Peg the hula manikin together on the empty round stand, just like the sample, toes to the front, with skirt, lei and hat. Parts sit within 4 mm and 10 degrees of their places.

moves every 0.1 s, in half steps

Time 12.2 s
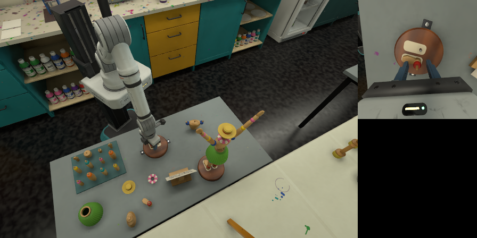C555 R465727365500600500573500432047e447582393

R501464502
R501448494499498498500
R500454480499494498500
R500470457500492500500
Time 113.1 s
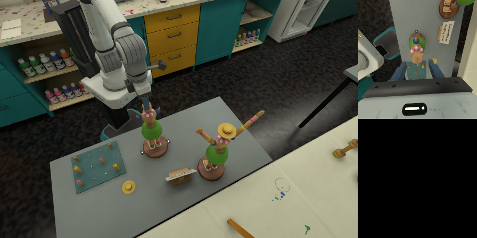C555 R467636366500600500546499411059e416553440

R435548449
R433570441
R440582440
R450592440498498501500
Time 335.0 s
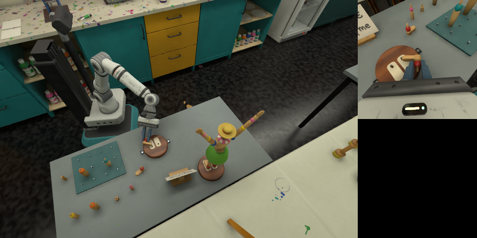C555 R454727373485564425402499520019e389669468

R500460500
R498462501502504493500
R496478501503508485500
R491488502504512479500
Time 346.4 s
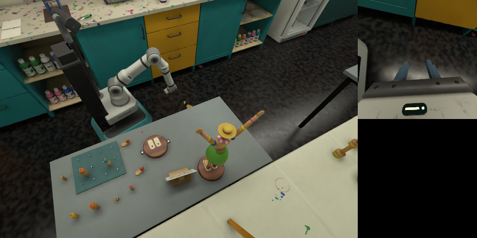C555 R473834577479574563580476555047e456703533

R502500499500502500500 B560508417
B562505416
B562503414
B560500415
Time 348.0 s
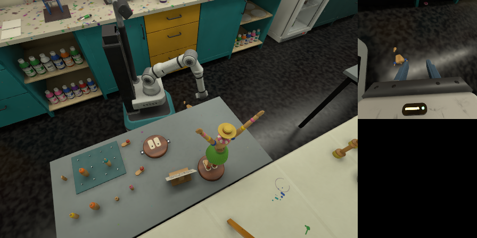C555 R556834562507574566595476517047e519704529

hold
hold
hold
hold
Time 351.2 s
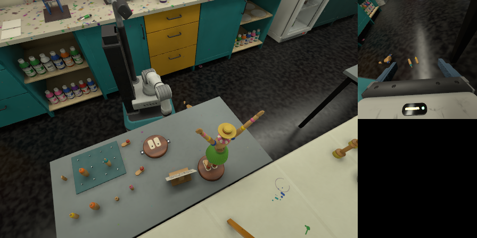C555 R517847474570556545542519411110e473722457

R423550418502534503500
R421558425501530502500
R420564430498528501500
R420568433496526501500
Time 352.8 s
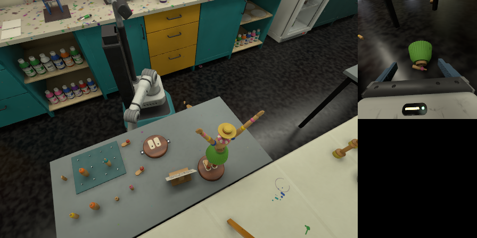C555 R461892425584553489487500401110e415769446

hold
R506514488499502498500
R514528476
R530534479500502500500
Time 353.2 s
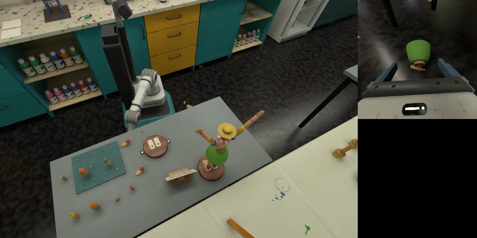C555 R462895422584553488486500401110e417773446

R541532488
R545530493
R545528493
R543528494
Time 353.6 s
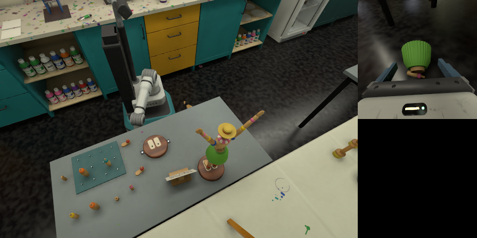C555 R472902420584553487485500401110e425780445

R539526495
R535522496
R528516496
R516510498
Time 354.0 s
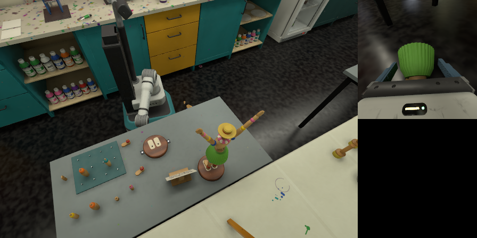C555 R479907419584553487485500401110e432785446

hold
hold
hold
R500498500500500500460
R498500501500500500460
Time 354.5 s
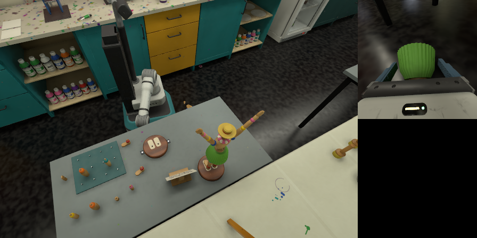C555 R480907419584553487485500401108e432785446

R498500501500500500460
R498500501500500500460
R499498498500500500460
R499500498500500500490
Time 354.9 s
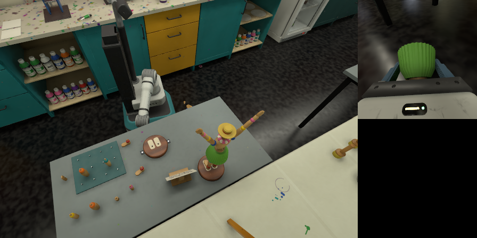C555 R480907419584553487485500401088e432785446

R500500500500500500490
R501500502500500500490
hold
hold
hold
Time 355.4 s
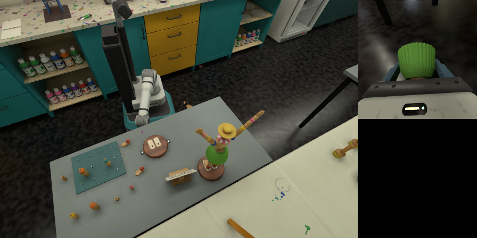C555 R480907419584553487485500401088e432785446

R500480500
R500462500
R503448500500498500500
R508440507500494497500
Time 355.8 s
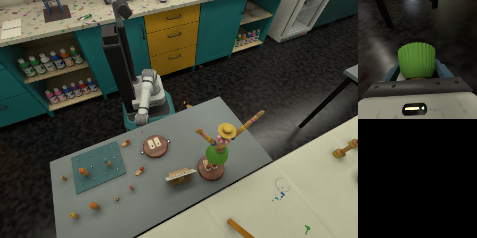C555 R480900419584553487485500401088e432778444

R517424512501488492500
R522414518501484489500
R524408522503482488500
R523404523506480488500
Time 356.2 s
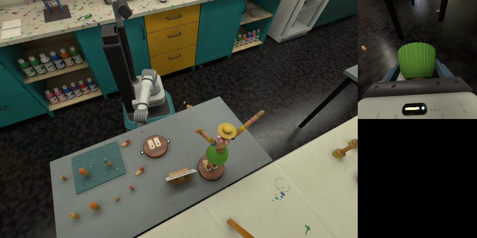C555 R484885422587548495494501400088e434764443

R521402524506480488500
R518402524504482489500
R517402525504484489500
R515402526505484491500
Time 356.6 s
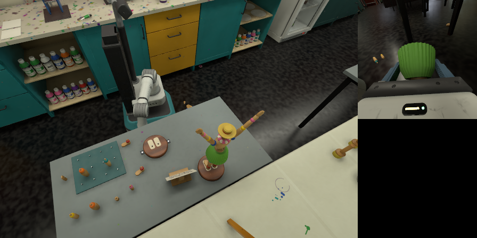C555 R488861428591541510509504401088e436747444

R513402526505486491500
R511402527505486491500
R509404528505486491500
R508404529505488493500
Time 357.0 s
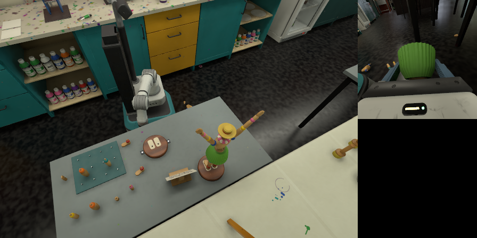C555 R491840434591535521520507402088e438731447

R506404531505488493500
R506404531505488493500
R505406532505488493500
R504406535505490493500
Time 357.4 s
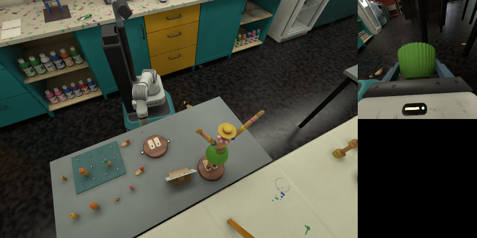C555 R492819441591530530528510405088e439714454

R503406536503490495500
R503406536503490495500
R503406536505492496500
R501408534503492498500
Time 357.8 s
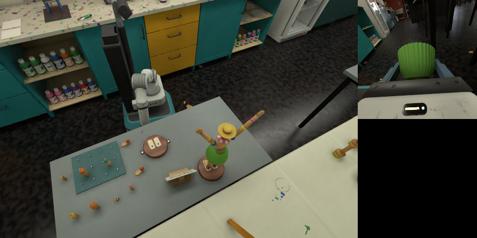C555 R493802448589527536534511407088e440698464

R501408537503492498500
R500408538503494498500
R500408538503494498500
R501408537
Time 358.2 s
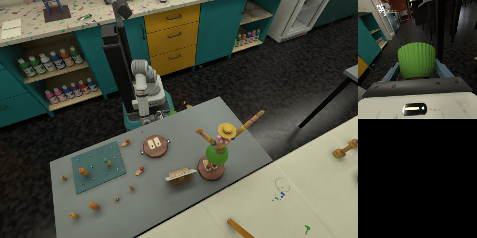C555 R493779457588525541539513409088e440683479

R501408534500496497500
R499406531500496497500
R501406524
R501404517499498498500
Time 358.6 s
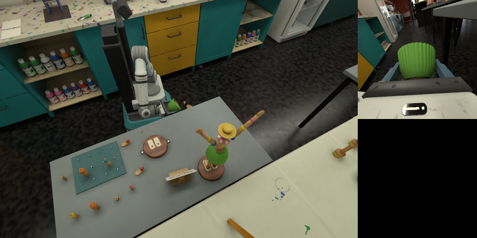C555 R493761464587524543541513410088e440672496

R501404504496500498500
R503404490494502499500
R502408473494502499500
R502412460494500499500
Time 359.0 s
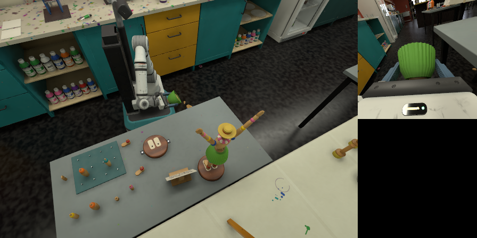C555 R493738463587526542541509409088e439665511

R501420446494500499500
R502426438492500499500
R502434428493500501500
R501440423493500501500
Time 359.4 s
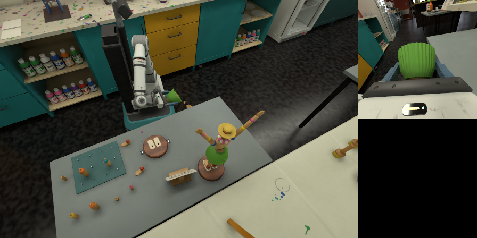C555 R493722450587529541541505409088e439666510

R502450418494500502500
R499456414492500503500
R499468407492498503500
R497478406494498505500
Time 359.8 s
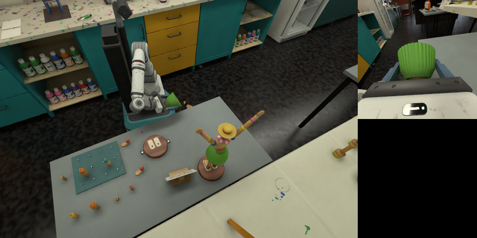C555 R493712431585534540543501409088e440671498

R498494403493498508500
R497506406493498508500
R495522410495498509500
R496532420495498509500
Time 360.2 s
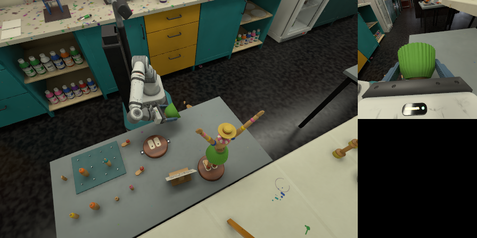C555 R492713410581542540545500410088e441683479

R498534438495498507500
R498530461498498504500
R498516481
hold
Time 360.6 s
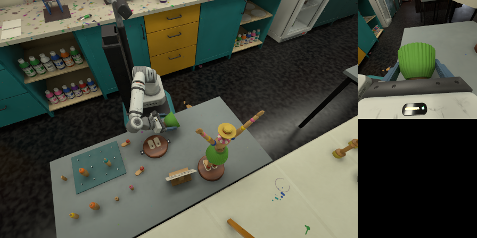C555 R491719401579545541546500411088e441692470

hold
hold
R502510499497502505500
R503520500494502512500
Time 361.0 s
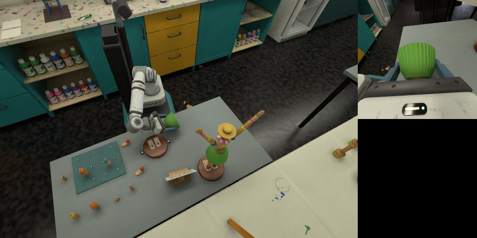C555 R492721401578548539545500411088e441692470

R507520502490500520500
R508516504485500527500
R511508507483500531500
R511502507483500531500
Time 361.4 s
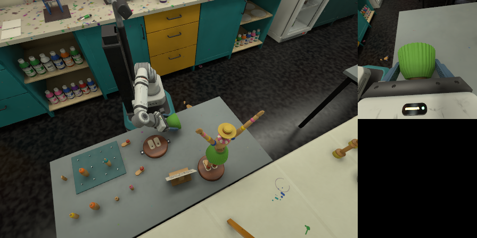C555 R493723402567566533545499411088e444688474

R512496506485500530500
R512494506485500530500
R512494506485500530500
R512494506485500530500
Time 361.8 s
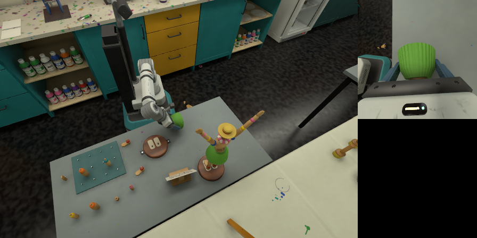C555 R496723403550583525545499411088e449684479

R513496507483498531500
R513498507483498531500
R513496507485500530500
R513498507485500530500
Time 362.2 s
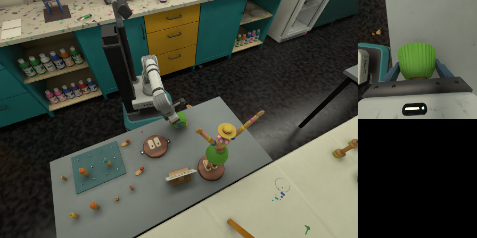C555 R499722404530594514545499411088e455682483

R513500507485500530500
R513500507485500530500
R513502507485500530500
R513504507483500531500
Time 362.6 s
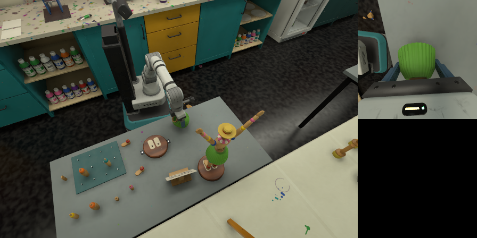C555 R502722406508600503545499411088e461680488

R512504506483500531500
R512504506485500530500
R512506506485500530500
R512506509485500530500
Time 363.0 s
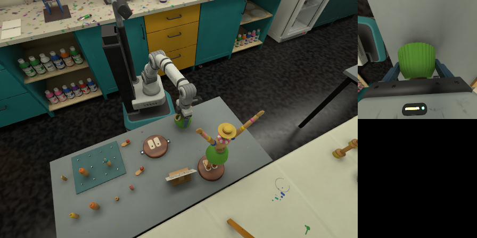C555 R504724407485599491545499411088e467679491

R511506507485500530500
R512508506485500530500
R511510504486500531500
R509508505486498531500
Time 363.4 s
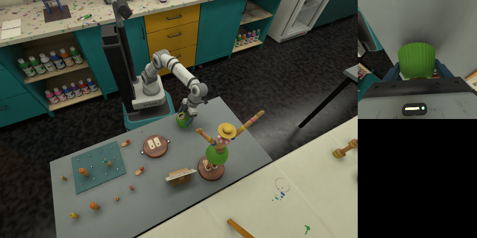C555 R507725408463591481545500411088e473680494

R509510505485498530500
R509510505483500531500
R508512504483500531500
R507512505485500527500
